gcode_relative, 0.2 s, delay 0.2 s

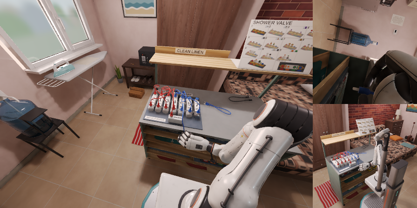R 488 71 806, 79 49 -37, -47 87 15, 9, tips 24 45 154, 25 88 157, 9 62 105, -14 57 94, -30 56 84. Base. Head 14 43. Camera 21 175 1541, 71 17 -69, 23 -97 0

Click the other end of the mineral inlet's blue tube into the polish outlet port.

G91 G1 X0.0 Y0.0 Z0.0 A0.0 B0.0 C0.0 S0.1
M100 (thumb) 0.1 1.5 0.0
M100 (index) 0.1 -2.8 0.0
